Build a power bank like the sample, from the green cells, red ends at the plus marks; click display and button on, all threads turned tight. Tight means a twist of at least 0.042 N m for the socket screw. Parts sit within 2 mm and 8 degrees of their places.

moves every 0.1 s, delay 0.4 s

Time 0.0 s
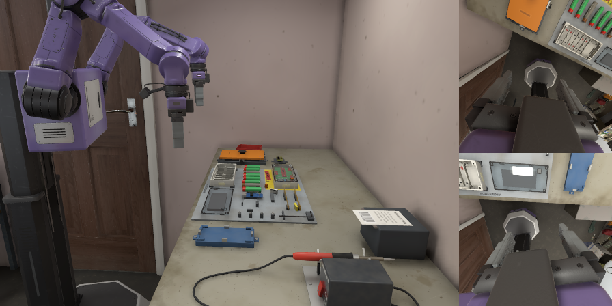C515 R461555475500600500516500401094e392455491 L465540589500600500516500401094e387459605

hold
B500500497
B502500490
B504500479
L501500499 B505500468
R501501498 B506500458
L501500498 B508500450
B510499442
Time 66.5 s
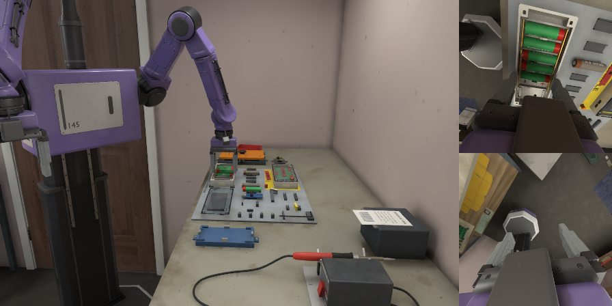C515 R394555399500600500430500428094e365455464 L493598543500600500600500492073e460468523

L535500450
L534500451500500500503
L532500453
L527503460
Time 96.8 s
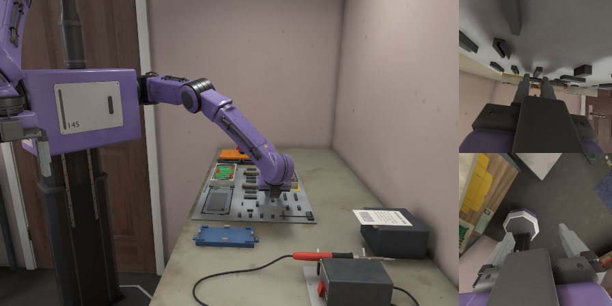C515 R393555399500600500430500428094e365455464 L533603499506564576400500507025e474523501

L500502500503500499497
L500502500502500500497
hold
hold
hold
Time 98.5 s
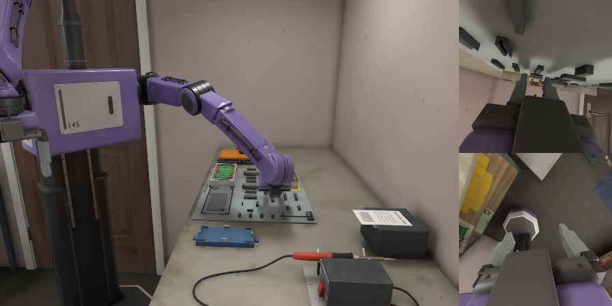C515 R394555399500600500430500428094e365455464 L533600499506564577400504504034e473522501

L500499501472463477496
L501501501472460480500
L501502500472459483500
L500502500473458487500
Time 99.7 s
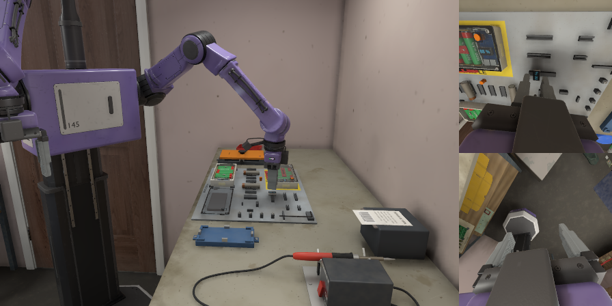C515 R394555399500600500430500428094e365455464 L533598500501600505483505402024e475486517

hold
hold
hold
L500504500
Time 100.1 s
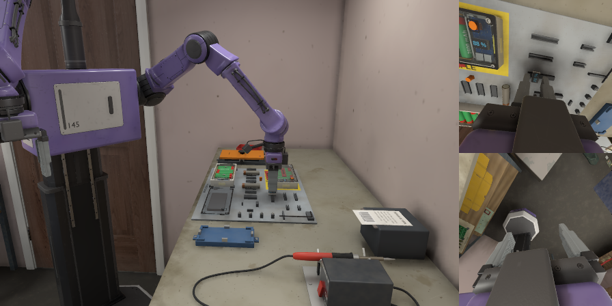C515 R394555399500600500430500428094e365455464 L533601500500600500492500400024e476487518

L500507500
L500508500
L500506500
hold
hold
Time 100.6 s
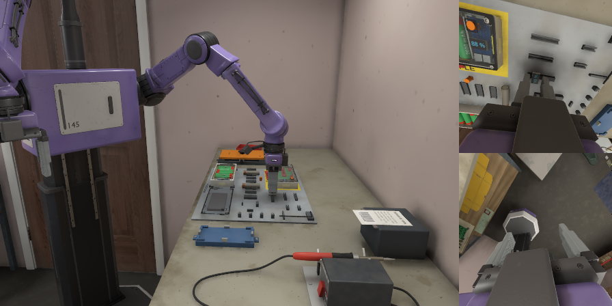C515 R393555399500600500430500428094e365455464 L533602500500600500492500400024e476488518

hold
L500500500500500500476
hold
hold
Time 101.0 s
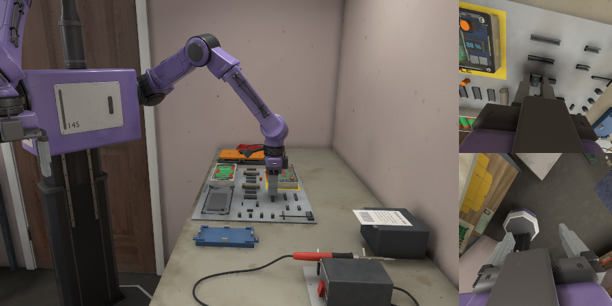C515 R394555399500600500430500428094e365455464 L533604500500600500492500400024e477489517

hold
hold
hold
L499491500500501500500
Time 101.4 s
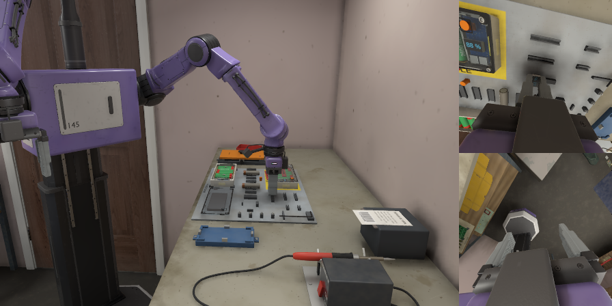C515 R393555399500600500430500428094e365455464 L533604500500600500492500400015e477489517

L497482502500503500500
L490475506500510500500
L481475513500519500500
L470482521500531501500
L460490528500541501500
L454497533500549501500
L451499535500552501500
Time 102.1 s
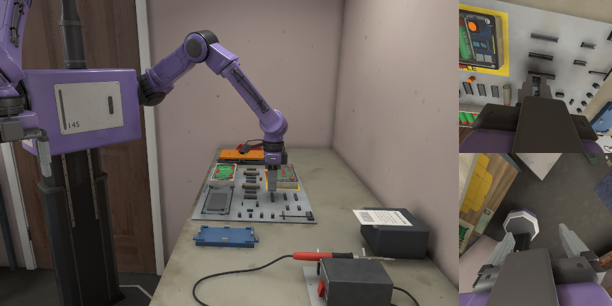C515 R394555399500600500430500428094e365455464 L531598501501600500485500401015e474482520

L450500535501553501500
L450500535501552500500
L452500533500550500500
L456501530500546501500
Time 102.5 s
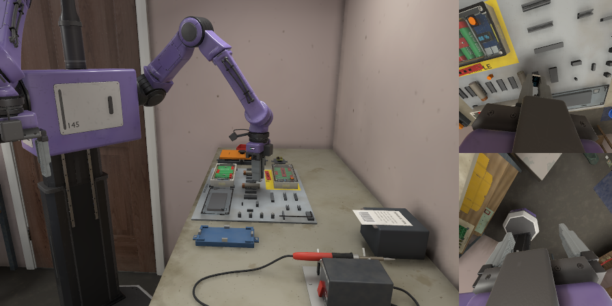C515 R394555399500600500430500428094e365455464 L517594511500600499438500421015e470471532

L464505525500538501500
L473510519501529500500
L484514511500517500500
L492515506500508500500
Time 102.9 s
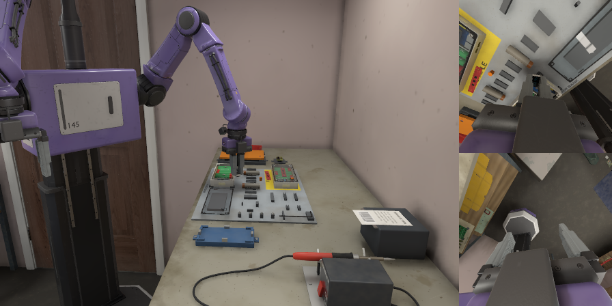C515 R393555399500600500430500428094e365455464 L500594523501600499404500473015e466464544

L498512502
L500508501
L500504500
L500501499500500500500
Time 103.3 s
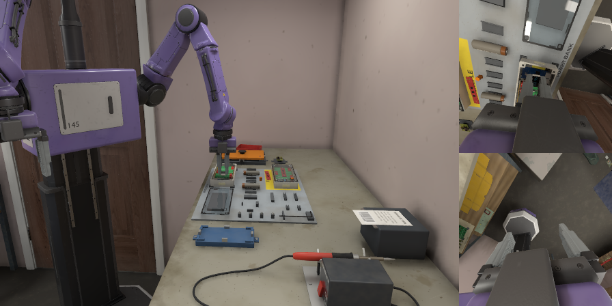C515 R393555399500600500430500428094e365455464 L491598529500600500400500506015e467465546

hold
L500500500
hold
hold
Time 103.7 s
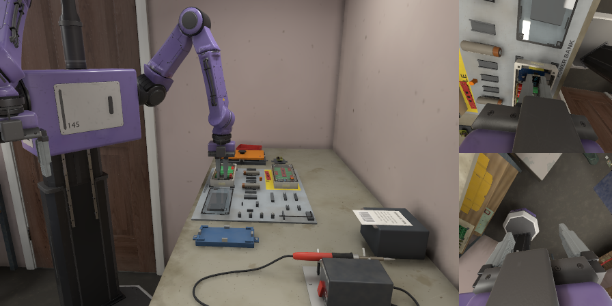C515 R394555399500600500430500428094e365455464 L491601530500600500400500507015e468466545

L500502500
L500503500500501500500
L500505499
L500506500
L500506500
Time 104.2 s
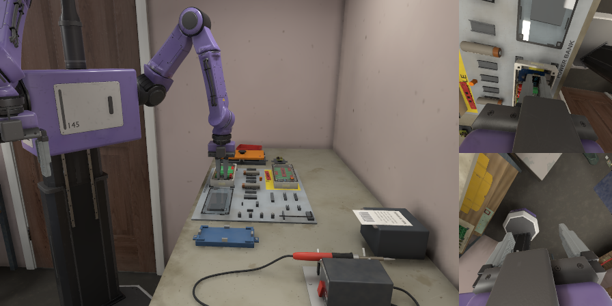C515 R394555399500600500430500428094e365455464 L491601530500600500400500507015e469466545

L500507500
L500509500
L500511500
hold
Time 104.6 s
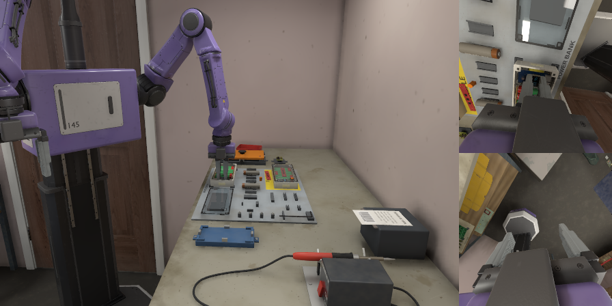C515 R393555399500600500430500428094e365455464 L491602530500600500400500508015e470467544

hold
hold
L500506500
L500502500
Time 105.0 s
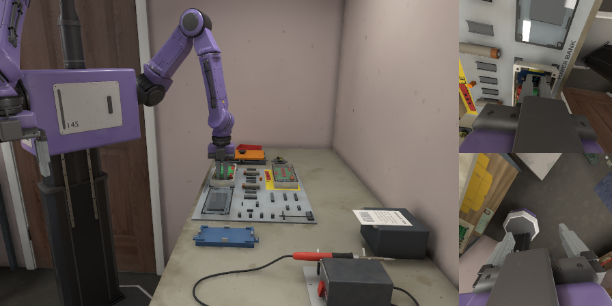C515 R393555399500600500430500428094e365455464 L491602530501600500400501508015e470468544

L500500500
L500498500
hold
hold
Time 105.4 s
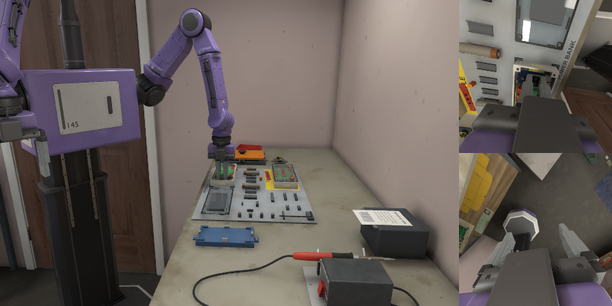C515 R393555399500600500430500428094e365455464 L491602530500600500400500508015e470468544

hold
hold
L500500500
L500501500500500500510
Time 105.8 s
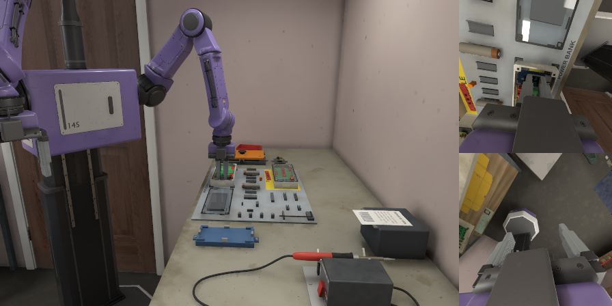C515 R393555399500600500430500428094e365455464 L491602530500600500400500508015e469467545

L500501500500500500505
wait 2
L500499500
L500492500
L502485501
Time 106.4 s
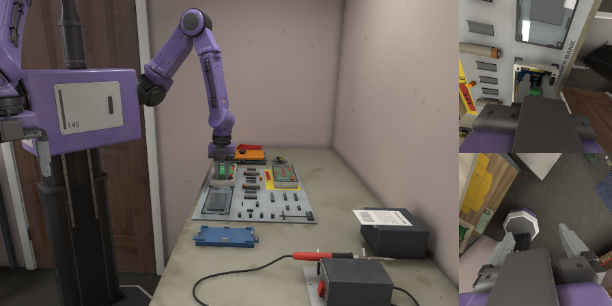C515 R393555399500600500430500428094e365455464 L491602530500600500400500508020e470467545

L510483503
L520485505
L535491508
L547496511
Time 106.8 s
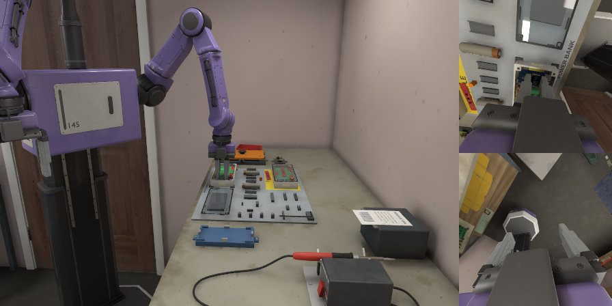C515 R394555399500600500430500428094e365455464 L491600530500600500400500508020e468466546

L554500512
L556501513
L553500513
L548501512
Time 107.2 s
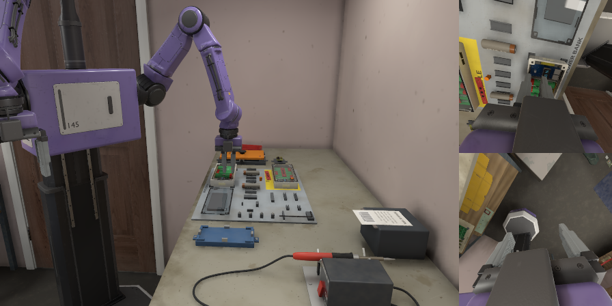C515 R393555399500600500430500428094e365455464 L501596532500600499400500508020e469466553

L537506509
L525512506
L513514503
L505513500
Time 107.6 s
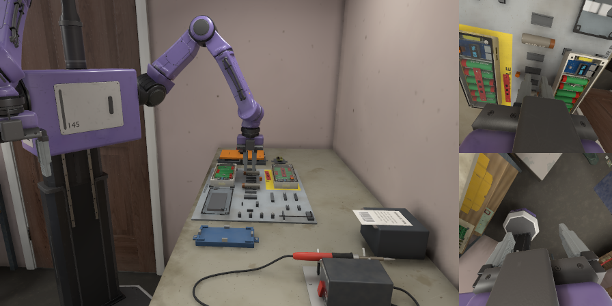C515 R394555399500600500430500428094e365455464 L520596537499600500400499508020e476473559

L501508499
hold
hold
hold
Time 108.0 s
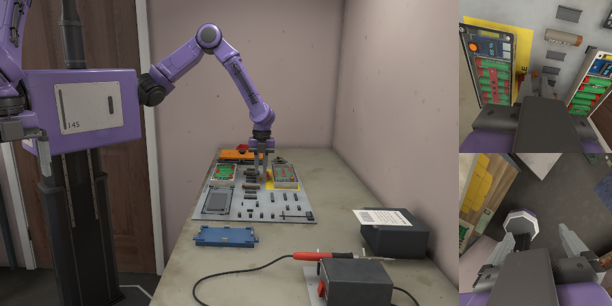C515 R394555399500600500430500428094e365455464 L527600538499600500400499508020e481479560

L500505500
L500509500
L500510500
L500507500
L500504500
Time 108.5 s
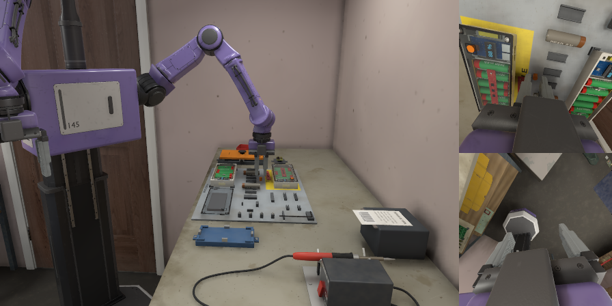C515 R394555399500600500430500428094e365455464 L527601538500600500400500508020e482480559

hold
hold
L500500500500500500480
hold
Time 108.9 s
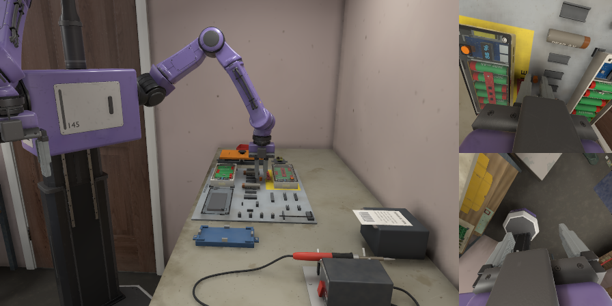C515 R394555399500600500430500428094e365455464 L527605538500600500400500508020e483481559

hold
hold
hold
hold
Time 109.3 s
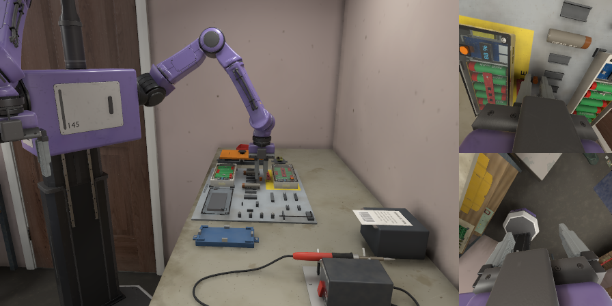C515 R394555399500600500430500428094e365455464 L527605538500600500400500508009e483482559

L499491499
L497482499
L489473497
L479471495
L465477490
L454487487
L446495485
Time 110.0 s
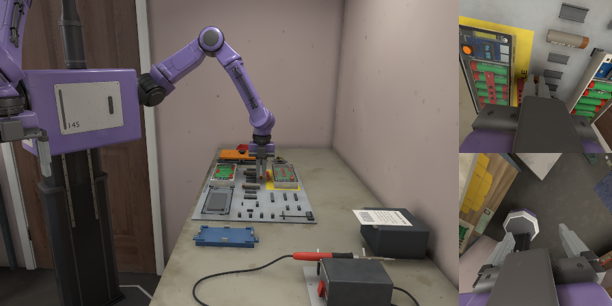C515 R394555399500600500430500428094e365455464 L527601538500600500400500508009e480478559

L446499485
L454503487
L465507490
L479511494
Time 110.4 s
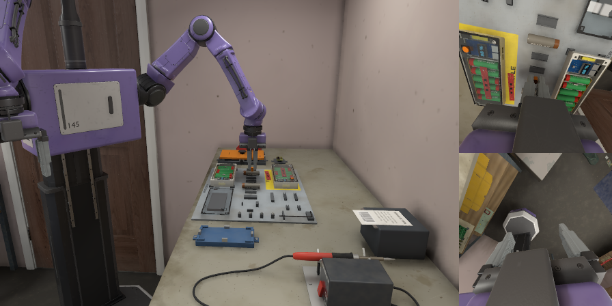C515 R393555399500600500430500428094e365455464 L514594534500600500400500508009e472468556

L490513497
L497511499
L499507500
L500503500
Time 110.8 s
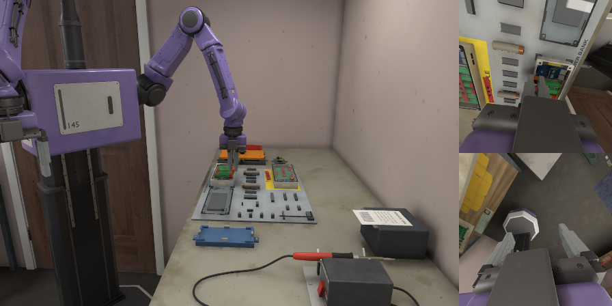C515 R393555399500600500430500428094e365455464 L498595530500600500400500508009e468465550

L500501500
hold
hold
L500502499
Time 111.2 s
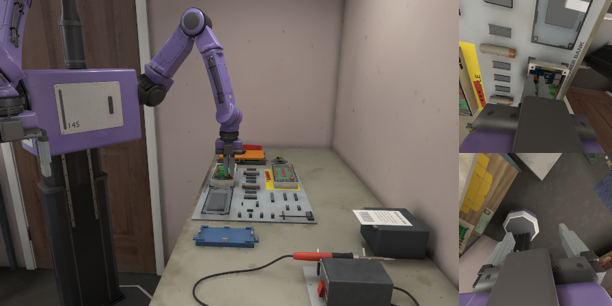C515 R394555399500600500430500428094e365455464 L497599529500600500400500508009e470467549

L500503499500501500500
L500504499
L500504500
L500505500
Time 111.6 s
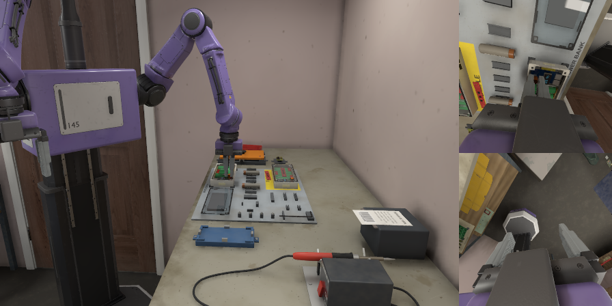C515 R394555399500600500430500428094e365455464 L497599529500600500400500508009e470467548

L500506500
L500507500
L500509500
L500511501
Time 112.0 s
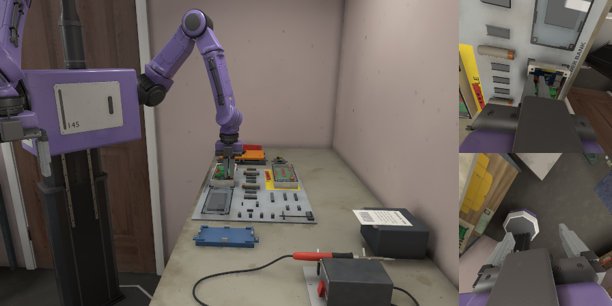C515 R393555399500600500430500428094e365455464 L497600529500600500400500509009e471468548

L500510500
L500509500
hold
hold
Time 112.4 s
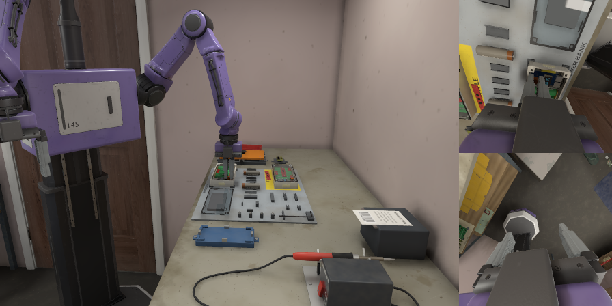C515 R393555399500600500430500428094e365455464 L497601529500600500400500509009e471468547

hold
hold
L500504500
L500500500
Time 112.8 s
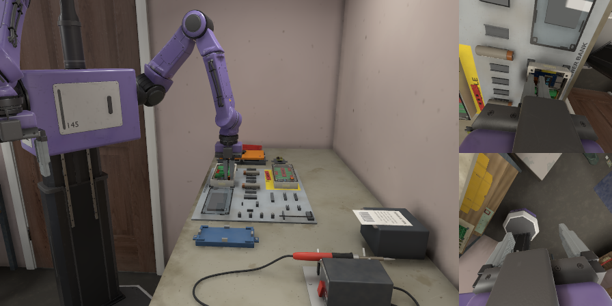C515 R393555399500600500430500428094e365455464 L497601529500600500400500509009e472469547

L500498500
L500496500
L500496500
hold
hold
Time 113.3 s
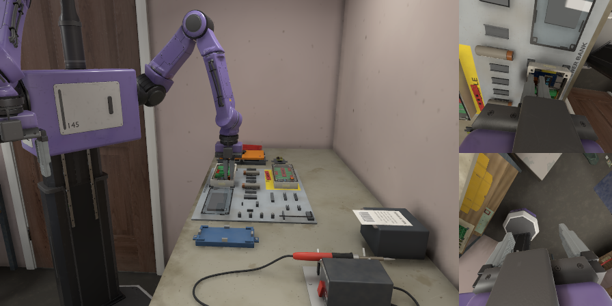C515 R394555399500600500430500428094e365455464 L497601529500600500400500509009e471468547

hold
L500501500
hold
L499502500
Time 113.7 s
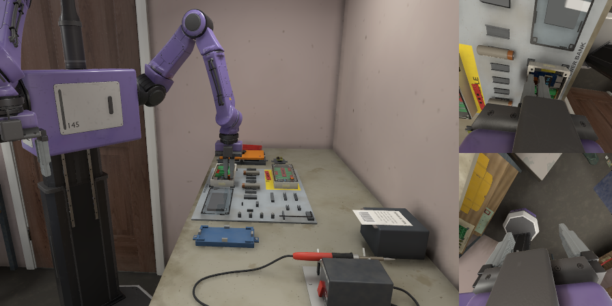C515 R393555399500600500430500428094e365455464 L497600529500600500400500509009e471468548

L500502500
hold
L500501500
hold
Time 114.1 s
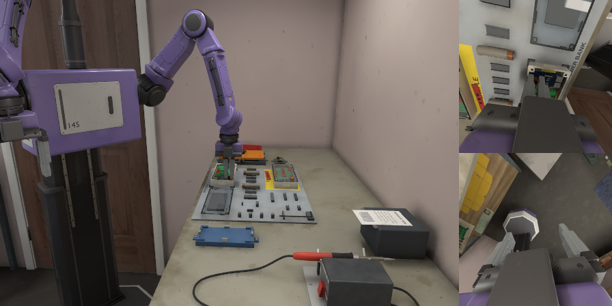C515 R393555399500600500430500428094e365455464 L497600529500600500400500509009e471468547

hold
L500500501
hold
hold
L501499500500499500500
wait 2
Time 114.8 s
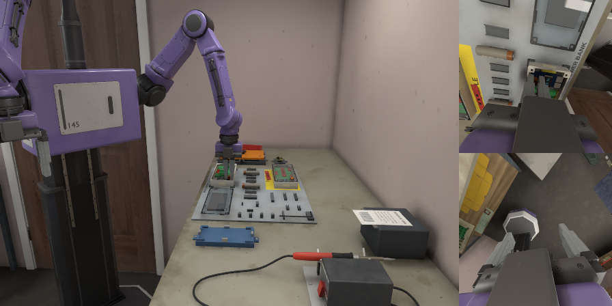C515 R394555399500600500430500428094e365455464 L497601529500600500400500509009e471468548

hold
hold
hold
L500500500500500500510
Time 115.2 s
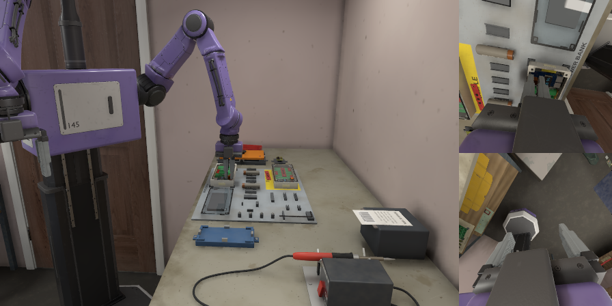C515 R393555399500600500430500428094e365455464 L497601529499600500400499508009e471468548

L500500500500500500504
L503499500
L502495500
L502489501500499499500
L503482501500497499500
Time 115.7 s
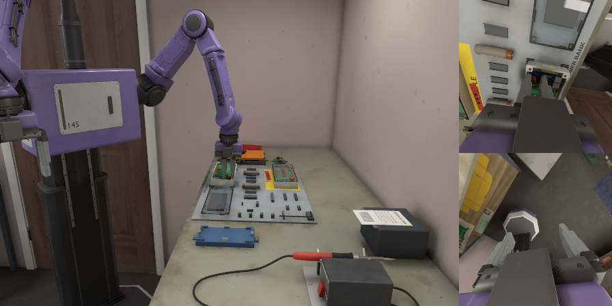C515 R393555399500600500430500428094e365455464 L497601529499600500400499508013e471468548

L505481505500488499500
L510483510500475499500
L515490516501461500500
L520495520501451500500
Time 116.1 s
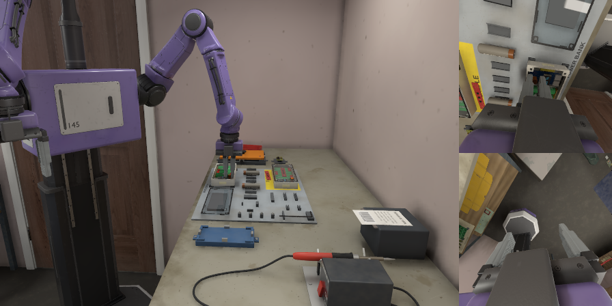C515 R394555399500600500430500428094e365455464 L497598530499600500400499507013e469466550

L522499522500446500503
L523500523500444500500
L522500523500444500500
L522500523501445500500
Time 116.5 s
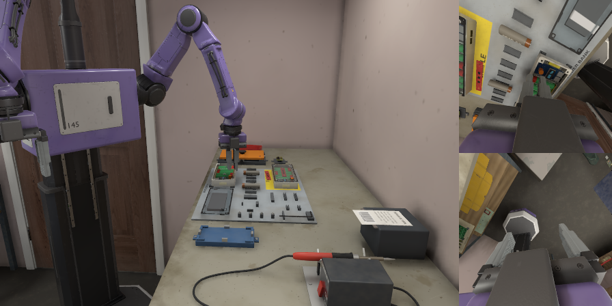C515 R393555399500600500430500428094e365455464 L502593534500600500406500466013e466464550

L522500523501445500500
L522500523501445500500
L522500523500444500503
L522500523500444499500
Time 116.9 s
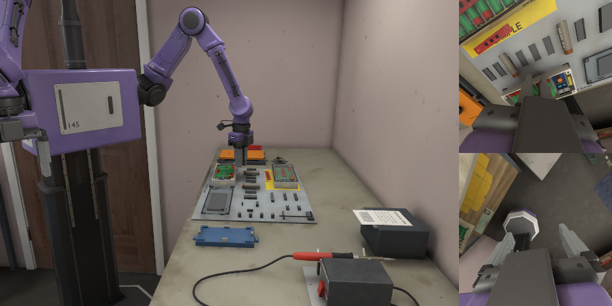C515 R393555399500600500430500428094e365455464 L510593542500600500449500414016e468466548

L522500523500445499500
L522500523501445499500
L523500522501445500500
L523500522500444500500
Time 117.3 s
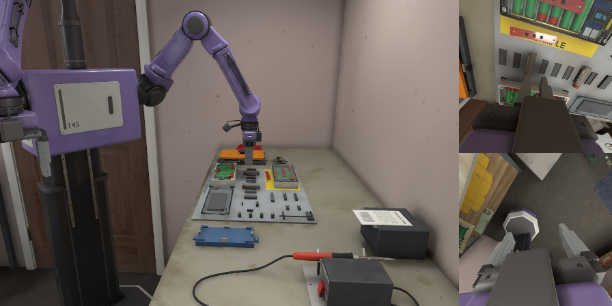C515 R394555399500600500430500428094e365455464 L518593551499600500516500401019e471469544

L522503522500445500503
L521508523500445499500
L519516520501452499500
L515524515500463500500
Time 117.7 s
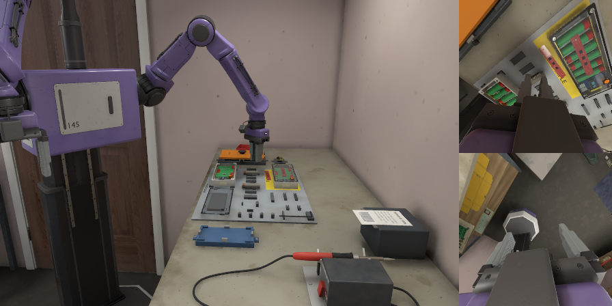C515 R393555399500600500430500428094e365455464 L526593559500600500575500434019e476474540

L509527509500477500500
L504523505500488500500
L501516502
hold
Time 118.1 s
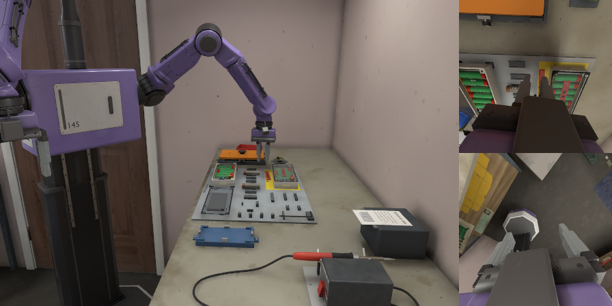C515 R393555399500600500430500428094e365455464 L533598566500600500599500488022e482482539

hold
hold
hold
L499490500
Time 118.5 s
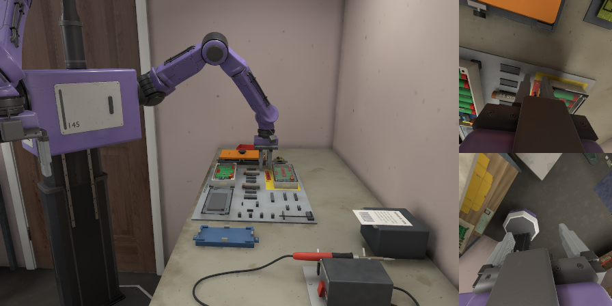C515 R394555399500600500430500428094e365455464 L534605567499600500600501499022e485487540

L497480499500500499510e490487493
L488470495500501499500
L476468490500501499520
L461475484
L450486480500501499519
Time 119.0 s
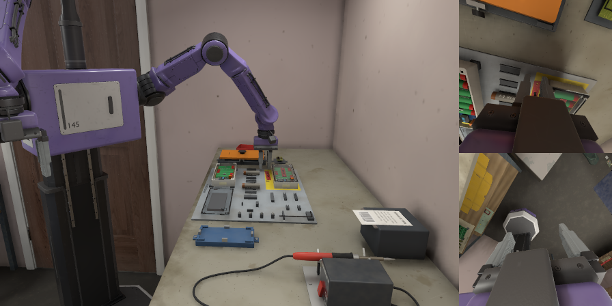C515 R394555399500600500430500428094e365455464 L534603567500600500600500499022e484485539

L443495478500502499500
L440499477500502499517
L441500477500502499500
L444501478500502499507
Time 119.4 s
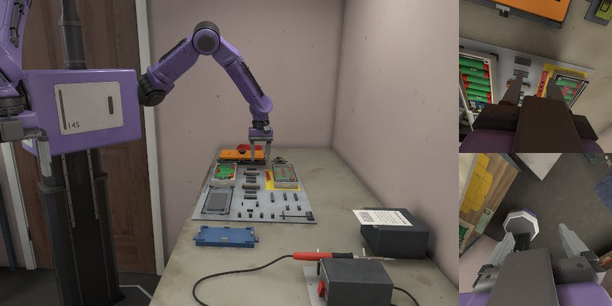C515 R393555399500600500430500428094e365456464 L525593563501600500600499498065e474474534

L455506483
L468512488500501500500
L483516493
L493516497
